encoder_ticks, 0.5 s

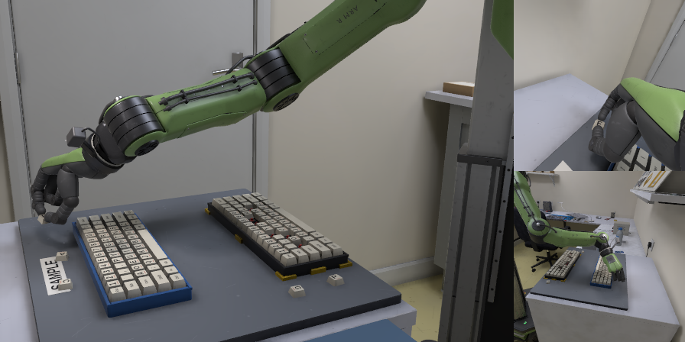R joints 8 50 71 -72 110, 436 -676 51, 31 -26 -92, -31 -94 16, 4, tips 18 32 107, 19 58 108, 6 44 69, -10 41 61. Torso joints 769. Base. Camera 1012 -24 364, -86 -43 -28, -44 90 1
2135,2620,2852,1230,3297,4,18,32,107,19,58,108,6,44,69,-10,41,61,769,0,0,2048

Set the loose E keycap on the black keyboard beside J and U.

2002,2644,3025,1258,3303,0,18,34,106,19,54,106,6,44,69,-10,41,61,769,0,0,2048
